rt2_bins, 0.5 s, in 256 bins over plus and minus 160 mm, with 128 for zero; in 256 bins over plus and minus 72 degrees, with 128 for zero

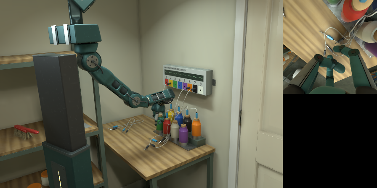R 553 -81 150, 1 17 -98, -10 -98 -17, 30, tips 0 29 107, 17 10 152, -18 10 153. Base. Camera -727 -948 755, 77 59 -25, 60 -80 -5

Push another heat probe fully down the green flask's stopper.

0 128 128 94 128 128 128 204 128 128 128 128 128 128 128 128 128 128 128 128
